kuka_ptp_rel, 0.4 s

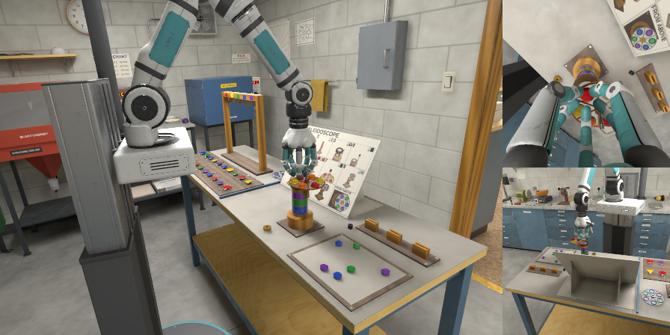R joints 5 24 121 1 35 72, 501 -32 196, 0 1 -100, 22 -98 -1, 24, tips 0 -20 146, 20 -7 147, 12 16 147, -12 16 146, -18 -6 147. Torso joints 806. Base. Camera 121 -896 535, 23 92 -32, 96 -26 -6

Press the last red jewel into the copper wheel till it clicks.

PTP_REL {A1 -0.01, A2 -0.68, A3 -0.05, A4 -0.01, A5 0.74, A6 0.03}
GRIP(7.0)
SET_thumb({thumb_x 0.0, thumb_y 7.3, thumb_z -0.6})
SET_index({index_x -7.0, index_y 2.5, index_z -1.3})
SET_middle({middle_x -3.5, middle_y -4.4, middle_z -1.4})
SET_ring({ring_x 4.3, ring_y -4.6, ring_z -1.4})
SET_little({little_x 4.4, little_y 1.4, little_z -1.2})
